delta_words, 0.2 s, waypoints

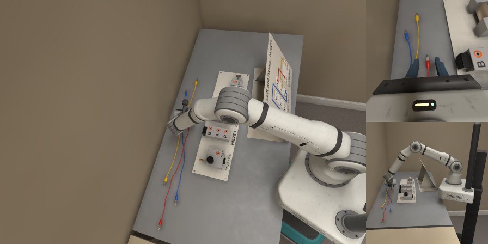R -156 1051 562, 19 71 68, 96 0 -27, 41. Base. Camera 1940, -17 89 42, 98 19 0

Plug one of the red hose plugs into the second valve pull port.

R right 2 down 13 away 3 ccw 1 close 11
